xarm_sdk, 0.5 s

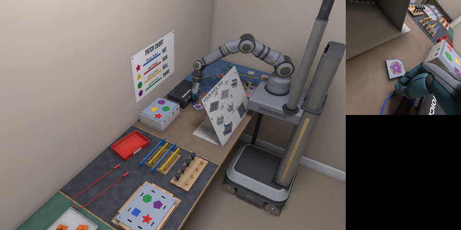R 495 220 43, -3 -26 -97, -5 97 -25, 0, tips 13 36 104, 20 42 105, 5 42 105. Base. Camera -133 1510 1093, 41 -65 -64, -85 -53 -1
arm.set_servo_cartesian([494.9, 220.5, 43.0, -165.3, -2.7, -177.7])
arm.set_gripper_position(0)
arm.move_thumb(12.5, 35.7, 104.3)
arm.move_index(20.4, 41.7, 105.2)
arm.move_middle(5.3, 42.0, 105.4)
base.move(0.0, 0.0, 0.0)

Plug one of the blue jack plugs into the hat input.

arm.set_servo_cartesian([495.1, 215.7, 42.8, -169.4, -0.6, -165.3])
arm.set_gripper_position(176)
arm.move_thumb(12.8, 22.7, 104.3)
arm.move_index(20.5, 54.5, 105.5)
arm.move_middle(5.4, 55.7, 105.4)
base.move(-0.1, 0.0, 0.0)
